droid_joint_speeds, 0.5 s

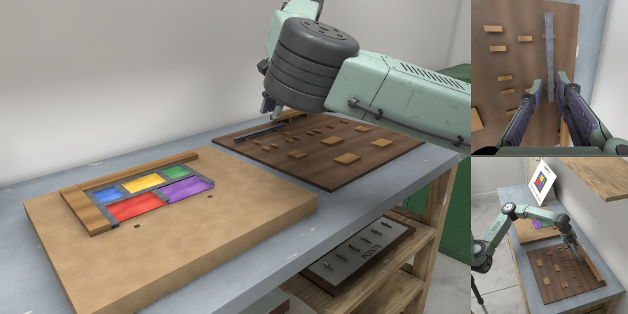R joints -53 107 78 102 87 84 -141, 790 -13 83, 37 -1 -93, 93 -2 37, 21. Torso joints 597. Base. Camera 174 593 313, 73 -57 -39, -62 -78 -3

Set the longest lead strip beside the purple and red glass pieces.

[0.03, 0.00, 0.01, -0.03, -0.01, 0.00, -0.06, 0.82, 0.000, 0.000, 0.000, 0.000]
